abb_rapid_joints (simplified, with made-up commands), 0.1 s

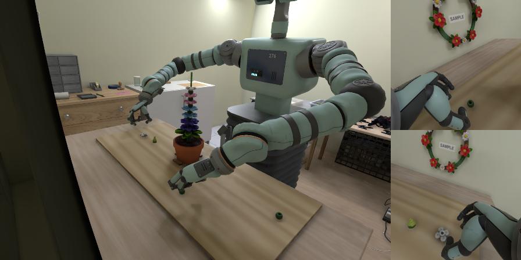R joints 45 67 -53 95 -123 36 -137, 554 -250 873, 2 50 -87, 100 -4 0, 27, tips 13 12 91, 13 66 91, 5 37 62. L joints 65 53 -71 68 112 -33 24, 633 197 872, -7 -50 -86, -99 14 0, 28, tips 13 -11 90, 13 -68 91, 5 -36 62. Torso joints 261. Camera 901 557 1207, -58 -72 -37, -79 61 5
T_ROB_R: MoveAbsJ [44.6,66.7,-52.7,95.4,-122.7,36.3,-137.2], v10, fine, tool0;
T_ROB_R: g_MoveTo 26.7;
T_ROB_R: Set_thumb [13.3,12.2,90.9];
T_ROB_R: Set_index [13.4,66.2,91.4];
T_ROB_R: Set_middle [5.3,36.7,62.3];
T_ROB_L: MoveAbsJ [65.2,52.6,-70.8,67.8,111.6,-33.1,24.4], v10, fine, tool0;
T_ROB_L: g_MoveTo 28.2;
T_ROB_L: Set_thumb [13.2,-11.3,90.4];
T_ROB_L: Set_index [12.9,-67.9,91.1];
T_ROB_L: Set_middle [5.3,-36.3,62.0];
Set_torso [260.7];

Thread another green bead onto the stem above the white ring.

T_ROB_R: g_MoveTo 26.9;
T_ROB_R: Set_thumb [13.3,11.4,90.9];
T_ROB_R: Set_index [13.3,66.3,91.3];
T_ROB_R: Set_middle [5.3,36.7,62.4];
T_ROB_L: MoveAbsJ [64.7,50.9,-71.5,67.0,109.9,-31.5,24.8], v80, fine, tool0;
T_ROB_L: g_MoveTo 21.2;
T_ROB_L: Set_thumb [13.2,-16.3,90.4];
T_ROB_L: Set_index [12.9,-62.9,91.1];
T_ROB_L: Set_middle [5.4,-37.1,61.3];
